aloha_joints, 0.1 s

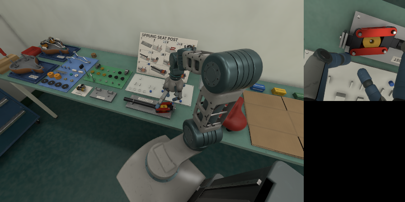R joints 102 -75 0 124 -1 56 -29, 291 -287 878, 0 1 -100, 100 7 0, 25, tips 0 -22 157, 124 0 138, 0 22 158, -124 0 138. Torso joints 499. Camera -3 115 1463, 47 -39 -79, -64 -77 0
[1.773, -1.316, 0.007, 2.166, -0.024, 0.974, -0.511, 0.16, 0.000, -0.022, 0.157, 0.124, 0.000, 0.138, 0.000, 0.022, 0.158, -0.124, 0.000, 0.138, 0.499]

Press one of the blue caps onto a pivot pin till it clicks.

[1.782, -1.302, 0.022, 2.150, -0.011, 0.973, -0.711, 0.16, 0.000, -0.022, 0.158, 0.124, 0.000, 0.138, 0.000, 0.022, 0.157, -0.124, 0.000, 0.138, 0.499]
